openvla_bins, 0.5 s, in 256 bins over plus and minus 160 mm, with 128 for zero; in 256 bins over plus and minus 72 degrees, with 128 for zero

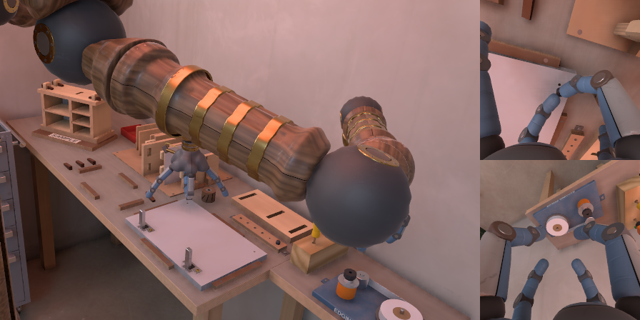R 286 159 1006, 19 85 49, 52 -51 68, 70, tips 0 -45 179, 45 0 179, 0 45 179, -45 0 179. L -181 124 1569, -10 91 40, -21 -42 89, 6, tips 0 13 163, 131 0 168, 0 -13 163, -132 0 168. Base. Camera 822, 10 -91 -41

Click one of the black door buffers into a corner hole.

128 128 128 128 128 128 91 128 128 128 128 128 128 128 128 128 128 128 128 128 131 130 128 128 128 0 128 128 128 128 128 128 128 128 128 128 128 128 128 128 128
